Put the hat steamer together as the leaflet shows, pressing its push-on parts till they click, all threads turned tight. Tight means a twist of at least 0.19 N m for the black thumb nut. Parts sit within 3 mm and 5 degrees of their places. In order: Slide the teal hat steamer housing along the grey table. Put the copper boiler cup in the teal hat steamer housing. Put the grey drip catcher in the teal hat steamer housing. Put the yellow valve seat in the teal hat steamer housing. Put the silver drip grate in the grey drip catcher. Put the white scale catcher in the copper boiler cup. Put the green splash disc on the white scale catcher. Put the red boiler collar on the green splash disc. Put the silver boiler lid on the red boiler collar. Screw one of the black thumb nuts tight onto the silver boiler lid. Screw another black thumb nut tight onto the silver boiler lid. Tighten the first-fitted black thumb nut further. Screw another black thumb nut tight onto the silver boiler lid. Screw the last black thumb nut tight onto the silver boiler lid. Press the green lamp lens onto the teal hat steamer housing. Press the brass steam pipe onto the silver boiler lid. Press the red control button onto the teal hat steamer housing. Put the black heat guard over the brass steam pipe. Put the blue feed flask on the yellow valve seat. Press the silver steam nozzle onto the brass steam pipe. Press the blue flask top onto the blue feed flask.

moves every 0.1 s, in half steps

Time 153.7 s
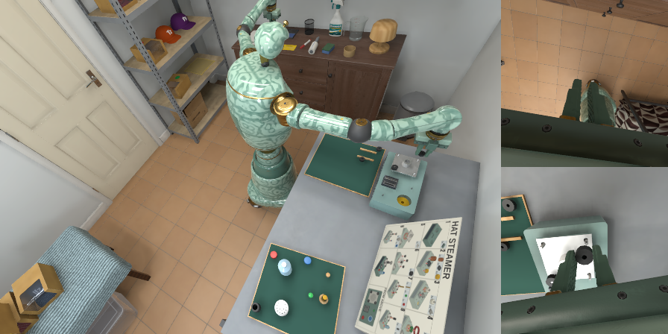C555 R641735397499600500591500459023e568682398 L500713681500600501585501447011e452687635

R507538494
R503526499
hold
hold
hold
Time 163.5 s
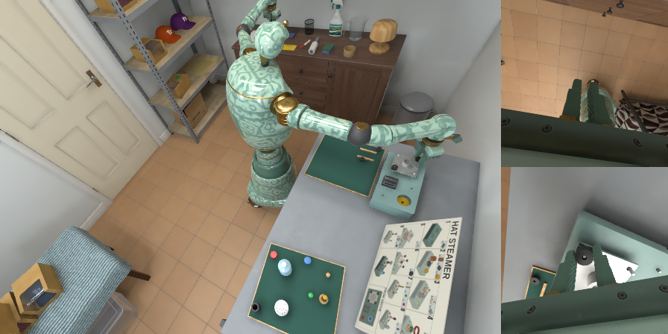C555 R641745397500600500498500400024e569687398 L500713681500600501585501447011e452687635

R500500500500610500500
R500500500498610499500
R498500499498608499500
R498500499501608498500
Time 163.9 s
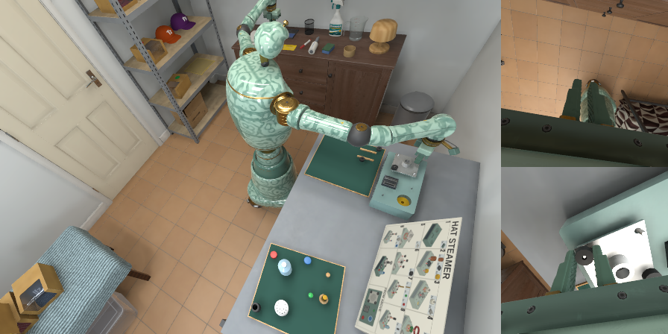C555 R641745397500600499425499434024e569688398 L500713681500600501585501447011e452687635

R498500499501610498500
R498500499500610500500
R498500499500608500500
R498500499500608500500
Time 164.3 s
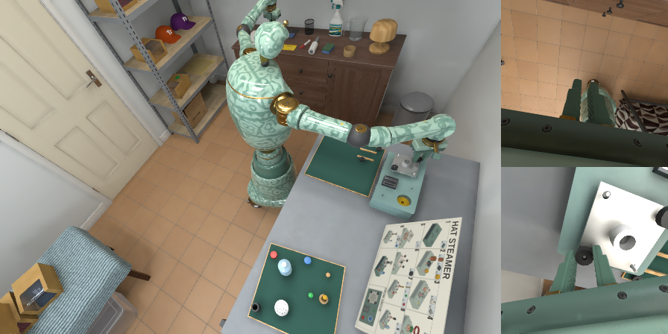C555 R641745397500600499401500510024e569689398 L500713681500600501585501447011e452687635

R498500499500610500500
R498500499500610500500
R498500499501608498500
R498500499501610498500
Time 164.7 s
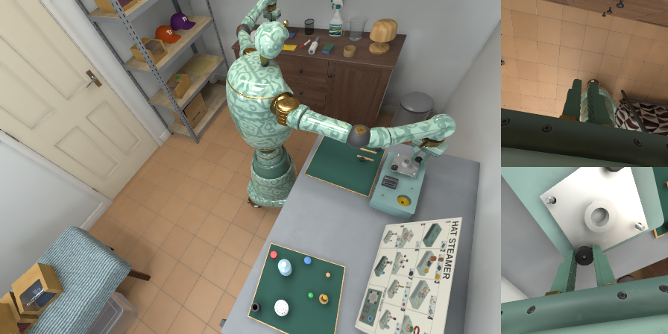C555 R641745397500600499440501580024e569691398 L500713681500600501585501447011e452687635

R498500499500610500500
R498500499500610500500
R498500499500602500500
R498500499500564500500
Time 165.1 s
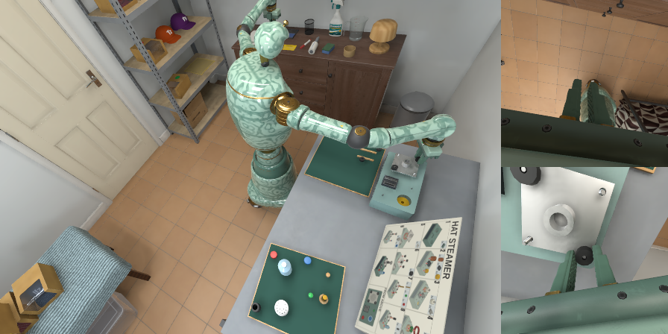C555 R641745397500600499513501599024e569692399 L500713681500600501585501447011e452687635

hold
hold
hold
R498498499500500500506
hold
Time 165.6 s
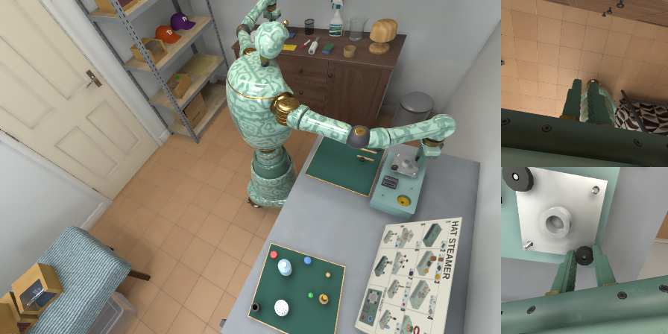C555 R641745397500600499517501599026e569692399 L500713681500600501585501447011e452687635

hold
hold
R500500500500474500500
R500500500500430500500
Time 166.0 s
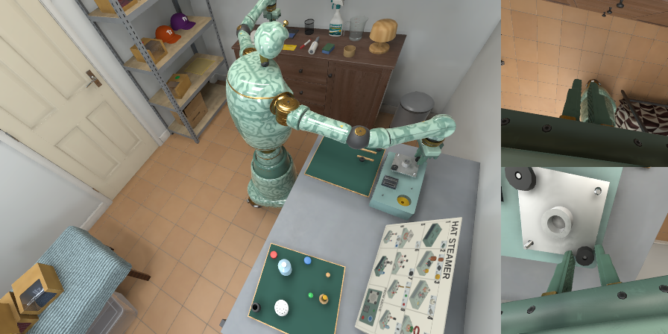C555 R641745397500600499509501600030e569692398 L500713681500600501585501447011e452687635

R500498500500402500500
R500498500500392500500
R498500499500390500500
R498500499500392500500
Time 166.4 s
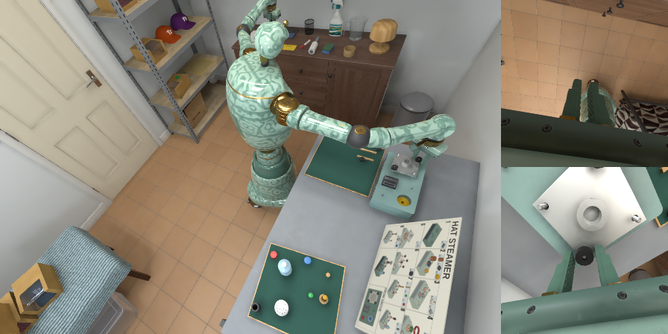C555 R641745397500600499436501577030e568691398 L500713681500600501585501447011e452687635

R500498500500392500500
R500498500499392502500
R500498500499390502500
R500498500500392500500
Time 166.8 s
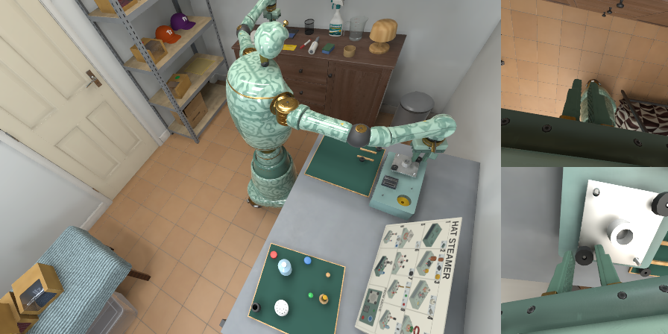C555 R641745397500600499400500505030e569689399 L500713681500600501585501447011e452687635

R498500499500392500500
R498500499500390500500
R500498500500390500500
R500498500500392500500
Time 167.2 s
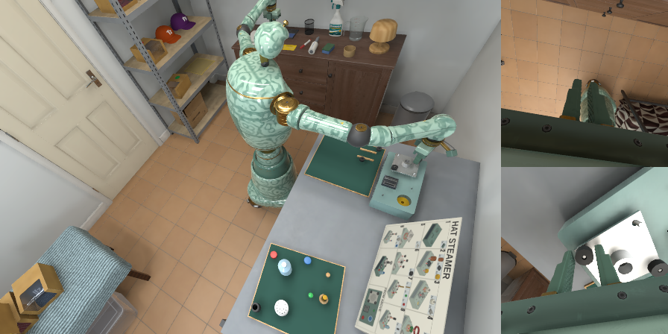C555 R641745397500600499429499430030e569688398 L500713681500600501585501447011e452687635

R498500499500392500500
R498500499500392500500
R500498500500390500500
R500498500499390502500
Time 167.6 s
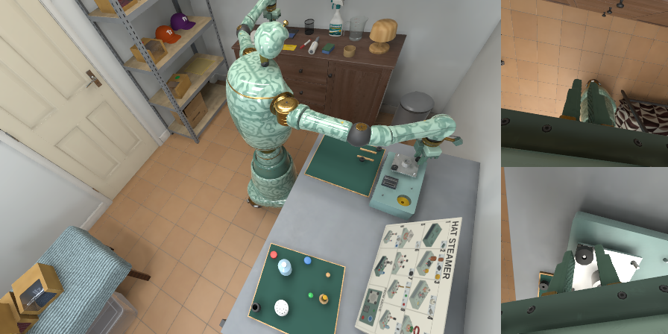C555 R641745397500600499503499400030e568687398 L500713681500600501585501447011e452687635

R498500499499392502500
R500500500500390500500
R500498500500390500500
R498498499500392500500
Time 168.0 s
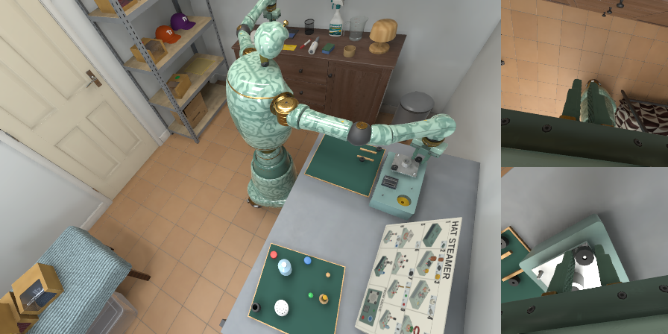C555 R641745397500600499576499435030e569686398 L500713681500600501585501447011e452687635

R498500499502390501500
R501500498501392503500
R500498500499392502500
R499498502500392500500
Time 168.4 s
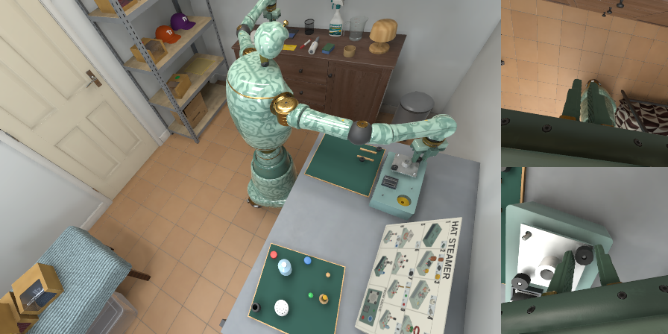C555 R641745397500600499599500512030e569686399 L500713681500600501585501447011e452687635

R498500499500390500500
R499500497500390500500
R500498500500416500500
R500498500500460500500
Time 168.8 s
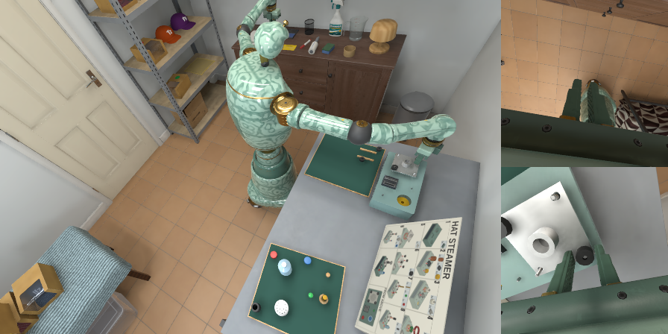C555 R641745397500600499564500577030e569685398 L500713681500600501585501447011e452687635

hold
hold
R498500499500502500491
hold
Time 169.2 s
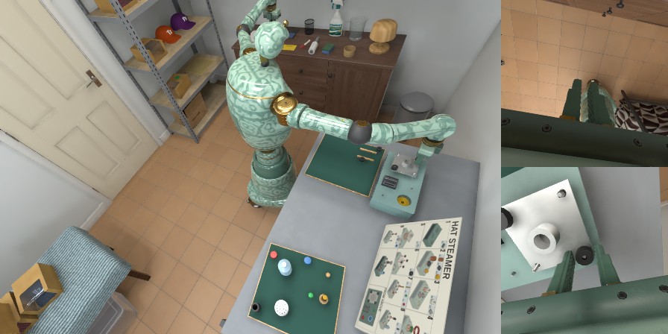C555 R641745397500600499561500579030e569685398 L500713681500600501585501447011e452687635

hold
hold
R498498499500524500500
R498498499500568500500
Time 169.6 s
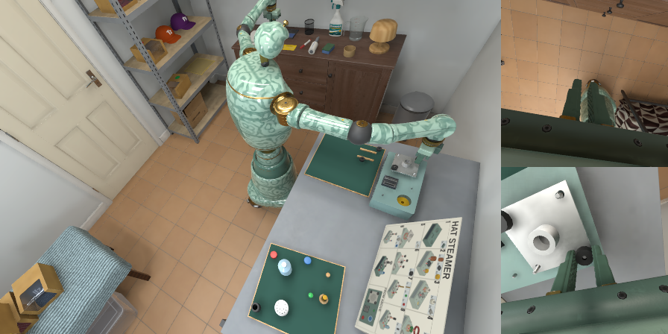C555 R641745397500600499566500575023e569685398 L500713681500600501585501447011e452687635

R498498499500600500500
R498500499500608500500
R498500499500608500500
R498498499500610500500
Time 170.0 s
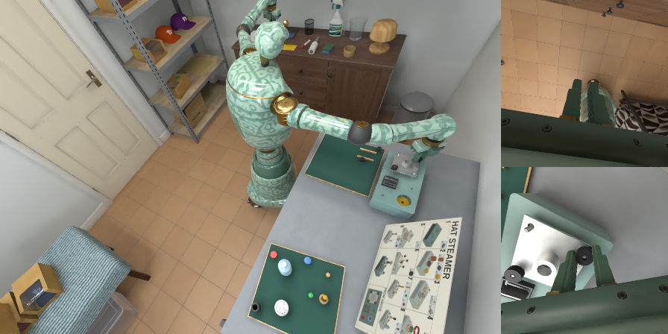C555 R641745397500600499600500506023e569686398 L500713681500600501585501447011e452687635

R498498499500610500500
R498500499501610498500
R498500499499608497500
R498500499500608500500
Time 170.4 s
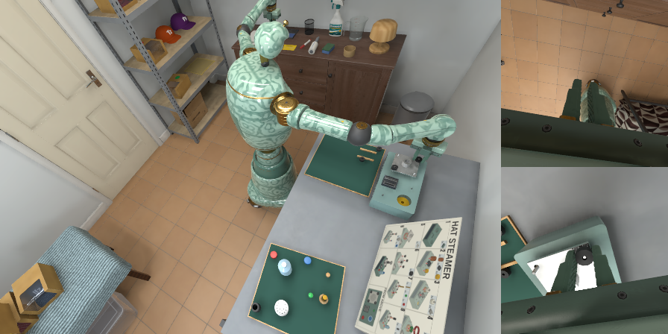C555 R641745397500600499572499431023e569687398 L500713681500600501585501447011e452687635

R498500499500608500500
R498498499500608500500
R498498499500610500500
R498498499500610500500
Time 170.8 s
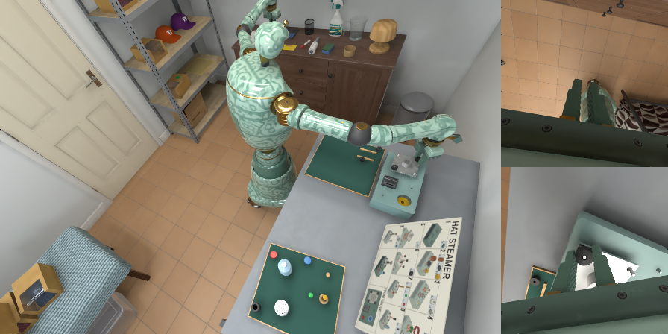C555 R641745397500600499497499400023e569688398 L500713681500600501585501447011e452687635

R498500499501608498500
R498500499499610497500
R498500499500610500500
R498500499500610500500
